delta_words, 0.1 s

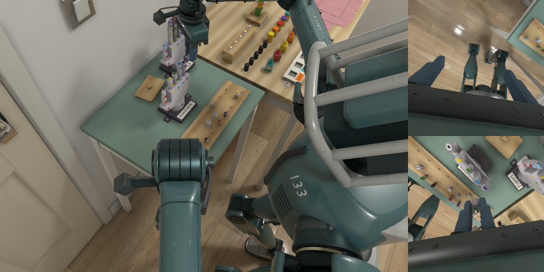R -3 639 690, 0 100 0, -43 0 90, 14. L -11 567 189, 0 100 0, 25 0 97, 110. Base. Camera 877, 5 84 54, 100 -5 0

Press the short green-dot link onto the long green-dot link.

R left 25 up 17 near 13 ccw 19 close 14 L right 0 B500500500
